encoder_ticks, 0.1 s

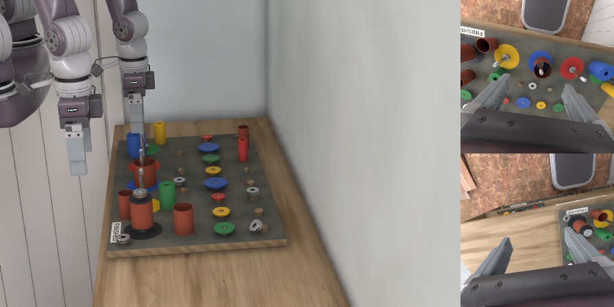R joints 46 8 25 120 0 27 -46, 262 -400 274, 0 0 -100, 0 100 0, 94. L joints -35 31 20 109 0 21 35, 350 -13 196, 0 0 -100, 0 100 0, 94. Torso joints 878. Base. Camera 428 -1650 798, 8 92 -39, 100 -10 -2
2575,2137,2332,3415,2048,2357,1521,94,1652,2397,2274,3289,2048,2282,2444,94,878,0,0,2048

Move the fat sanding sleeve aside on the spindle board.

2575,2131,2329,3417,2048,2364,1521,94,1654,2391,2271,3292,2048,2286,2442,94,852,0,0,2048
